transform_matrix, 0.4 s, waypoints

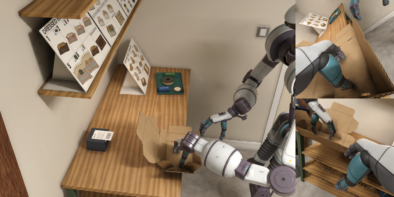R 395 11 865, 25 25 -93, 97 -3 26, 100, tips 22 -2 153, 30 118 154, 6 118 154. L 599 208 864, 21 1 -98, -15 99 -2, 85, tips 20 -5 154, 30 -111 155, 6 -110 155. Base. Camera 699 1495 2149, 5 -82 -57, -100 -5 0
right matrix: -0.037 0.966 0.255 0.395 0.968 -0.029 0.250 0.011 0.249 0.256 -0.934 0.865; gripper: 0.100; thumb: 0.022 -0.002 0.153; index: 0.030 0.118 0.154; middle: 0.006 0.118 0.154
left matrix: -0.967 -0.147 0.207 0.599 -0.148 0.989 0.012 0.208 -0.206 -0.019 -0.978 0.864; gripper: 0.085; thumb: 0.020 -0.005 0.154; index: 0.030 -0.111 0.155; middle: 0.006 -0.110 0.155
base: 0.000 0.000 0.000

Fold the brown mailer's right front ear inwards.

right matrix: -0.018 0.965 0.260 0.436 0.970 -0.046 0.239 0.017 0.243 0.256 -0.935 0.875; middle: 0.006 0.119 0.154
left matrix: -0.969 -0.143 0.203 0.598 -0.146 0.989 0.001 0.209 -0.201 -0.028 -0.979 0.854; gripper: 0.068; thumb: 0.021 -0.016 0.153; index: 0.030 -0.102 0.155; middle: 0.006 -0.107 0.154
